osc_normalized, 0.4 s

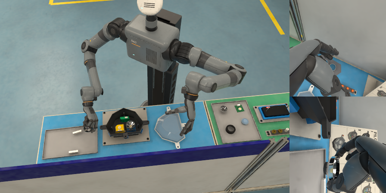R 590 -131 960, 70 -8 -71, 21 97 10, 32, tips 16 12 124, 26 78 125, 6 44 65, -13 42 57. L 452 371 1288, 56 -50 -66, -29 -87 41, 96, tips 17 13 122, 29 -106 123, 6 -107 125, -18 -107 121. Base. Camera 992 561 2322, -47 -31 -82, -53 85 -2

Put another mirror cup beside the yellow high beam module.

[-0.345, 0.391, 0.203, 0.000, 0.000, 0.000, 0.65, 0.000, 0.000, 0.000, 0.000, 0.000, 0.000, 0.000, 0.000, 0.000, 0.000, 0.000, 0.000, 0.000, 0.000, 0.000, 0.000, 0.000, 0.000, -1.00, 0.000, 0.000, 0.000, 0.000, 0.000, 0.000, 0.000, 0.000, 0.000, 0.000, 0.000, 0.000, 0.000, 0.000, 0.000]
